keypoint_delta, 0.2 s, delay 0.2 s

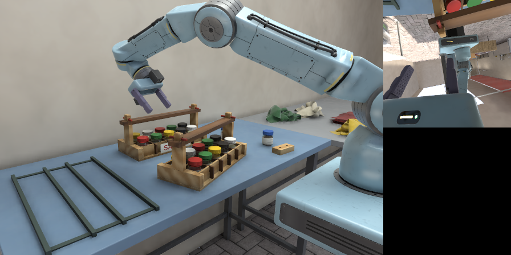R -75 144 792, 60 70 -38, 54 -1 84, 72. Base. Camera 383, 0 26 97, 100 0 0

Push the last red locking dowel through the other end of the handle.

done
